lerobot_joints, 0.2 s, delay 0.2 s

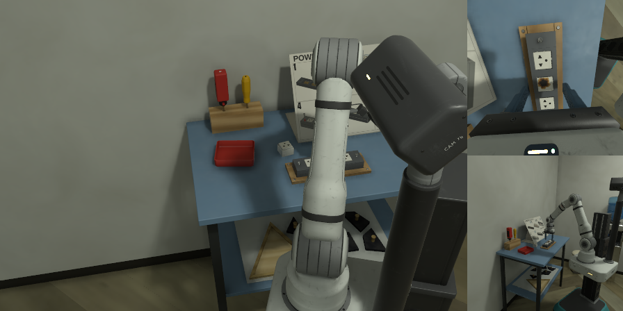R joints 88 21 113 0 46 69, 75 -470 73, 0 0 -100, -39 92 0, 70. Torso joints 395. Base. Camera 37 671 958, 23 -75 -62, -97 -25 -6
{"j1.pos": 88.2, "j2.pos": 20.6, "j3.pos": 113.2, "j4.pos": 0.1, "j5.pos": 46.1, "j6.pos": 68.8, "grip.pos": 64, "t1.pos": 394.6, "forward.pos": 0.0, "left.pos": 0.0, "turn_left.pos": 0.0}

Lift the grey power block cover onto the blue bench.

{"j1.pos": 88.2, "j2.pos": 24.1, "j3.pos": 114.8, "j4.pos": 0.1, "j5.pos": 41.0, "j6.pos": 68.7, "grip.pos": 64, "t1.pos": 394.7, "forward.pos": -0.1, "left.pos": 0.0, "turn_left.pos": 0.0}
